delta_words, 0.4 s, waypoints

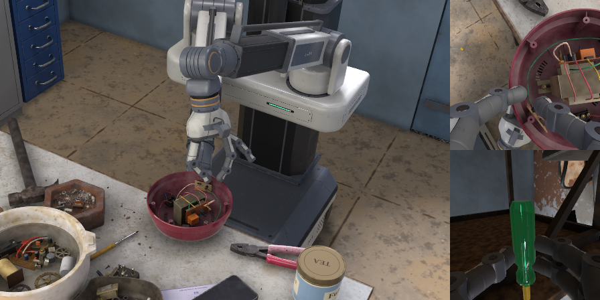R 15 1086 1085, 8 -1 -100, 100 1 8, 14, tips 0 -16 145, 12 15 145, -12 14 145. L 32 887 1103, 17 95 -28, -89 3 -45, 52, tips 0 18 145, 12 -6 145, -12 -96 133. Camera 1753, 4 60 80, 100 -6 0

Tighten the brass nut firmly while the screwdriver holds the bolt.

R up 1 tipaway 0 close 13t500521490i500481492m500487495 L left 2 down 1 near 11 tipaway 6 cw 25 tipleft 3 open 2t500500500i500500500m500495496
